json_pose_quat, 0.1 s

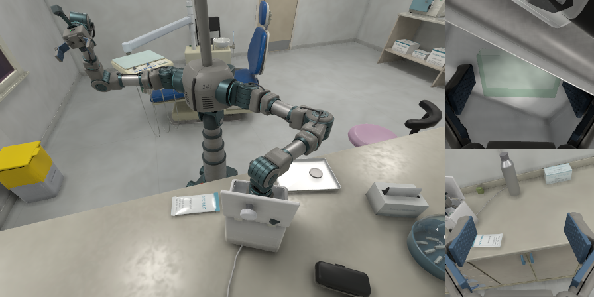R 450 -242 539, 69 67 -27, 65 -74 -17, 96. L 461 468 114, -1 -1 -100, 71 -70 0, 96. Base. Camera 851 576 773, -64 -38 -67, -49 87 -3
{"right": {"position": [0.450, -0.242, 0.539], "rotation": [0.276, -0.761, -0.232, -0.539], "gripper": 0.096}, "left": {"position": [0.461, 0.468, 0.114], "rotation": [0.005, 0.923, 0.384, -0.006], "gripper": 0.096}, "base": [0.000, 0.000, 0.000]}

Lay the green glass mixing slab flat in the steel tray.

{"left": {"position": [0.461, 0.469, 0.115], "gripper": 0.056}}
